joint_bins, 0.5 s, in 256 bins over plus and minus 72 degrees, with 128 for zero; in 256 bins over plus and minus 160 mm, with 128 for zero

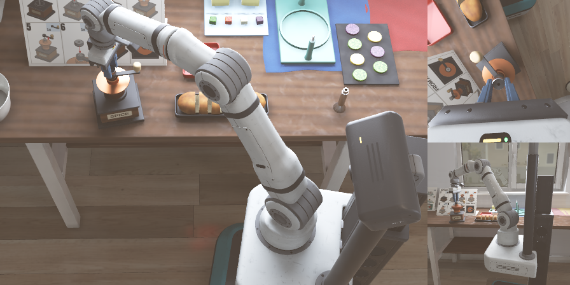R joints 28 30 75 0 75 -18, 591 -284 190, 0 0 -100, 18 98 0, 26. Torso joints 355. Base. Camera 186 652 1533, 6 -49 -87, -99 -16 2

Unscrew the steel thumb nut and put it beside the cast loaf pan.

128 129 127 128 129 22 0 128 128 128 128
